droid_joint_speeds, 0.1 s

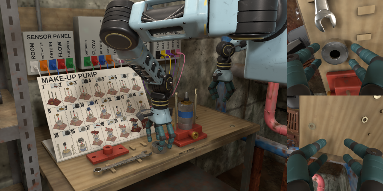R joints 81 82 -107 123 -106 69 -137, 358 -330 126, 1 0 -100, 100 2 1, 33, tips 18 -25 131, 19 25 131, -19 25 132, -19 -24 131. L joints 88 23 -127 101 -101 53 61, 392 90 46, 0 0 -100, 93 -37 0, 59, tips 19 38 131, 19 -37 131, -19 -37 131, -19 38 131. Torso joints 793. Base. Camera -110 757 464, 63 -73 -28, -76 -65 0

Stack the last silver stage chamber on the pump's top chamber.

[-0.02, -0.02, -0.02, -0.03, -0.02, -0.04, 0.01, 0.71, 0.000, 0.000, 0.000, 0.000, 0.000, 0.000, 0.000, 0.000, 0.000, 0.000, 0.000, 0.000, -0.14, 0.05, 0.10, -0.06, -0.09, 0.06, -0.04, 0.47, 0.000, 0.000, 0.000, 0.000, 0.000, 0.000, 0.000, 0.000, 0.000, 0.000, 0.000, 0.000, 0.014, 0.000, 0.000, 0.00]
